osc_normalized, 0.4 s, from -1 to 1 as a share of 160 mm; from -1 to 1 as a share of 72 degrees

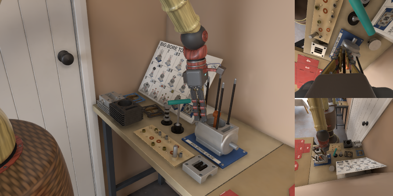R 663 -201 127, 3 -18 -98, 98 19 0, 10. Base. Camera -58 -507 562, 71 54 -44, 61 -79 0

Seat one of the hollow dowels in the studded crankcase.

[-0.016, 0.001, -0.007, 0.000, 0.000, 0.000, 1.00, 0.000, 0.000, 0.000]
